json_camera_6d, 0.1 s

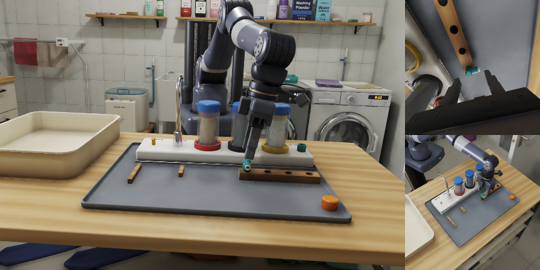R 106 31 757, -20 94 29, -6 28 -96, 55. Camera 318, 3 -96 -28
{"arm": {"position": [0.106, 0.031, 0.757], "rotation": [0.977, 0.213, -0.002, -0.063, 0.279, -0.958], "gripper": 0.055}}

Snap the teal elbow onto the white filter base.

{"arm": {"position": [0.106, 0.036, 0.758], "rotation": [0.977, 0.213, -0.002, -0.063, 0.281, -0.958], "gripper": 0.055}}
